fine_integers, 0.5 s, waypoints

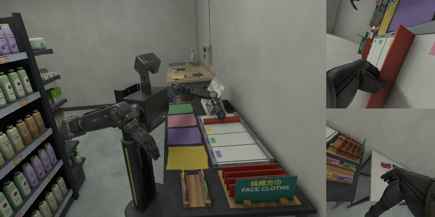R 358 -440 317, 0 0 -100, 100 0 0, 81, tips 13 -10 103, 18 89 104, 3 90 105, -11 90 102, -24 88 86. L 379 494 59, 42 3 -91, -31 95 -11, 0, tips 14 -36 104, 18 -48 107, 3 -47 105, -11 -44 104, -24 -42 92. Base. Camera 820 -987 782, -52 77 -37, 85 52 -10
35824,-44001,31749,-22199,-22207,30,8060,1252,-1035,10329,1775,8898,10427,330,8962,10528,-1056,8990,10218,-2368,8784,8577,37890,49403,5887,-4551,26696,-512,0,1400,-3556,10379,1815,-4843,10651,283,-4699,10501,-1149,-4446,10382,-2358,-4186,9164,0,0,0

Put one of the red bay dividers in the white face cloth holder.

35809,-44021,31722,-22201,-22210,10,8060,1252,-1034,10329,1776,8898,10428,330,8961,10529,-1056,8989,10218,-2368,8783,8577,37914,49335,5664,-4577,26688,-511,0,1674,-6504,8620,1603,-2724,9671,371,-3834,10043,-984,-3687,10057,-2355,-4181,9164,-11,-15,-1
